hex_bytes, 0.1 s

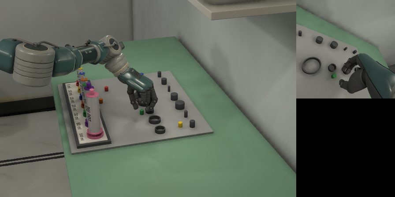R -35 754 1405, 0 100 0, 98 0 -20, 23, tips 15 28 124, 24 66 125, 6 66 126, -10 40 66, -21 39 59. Camera 805, -1 46 89, 100 2 0

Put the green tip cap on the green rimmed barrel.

80A7F88018097FA8EAC37800800800800800800800800800800800800800800800
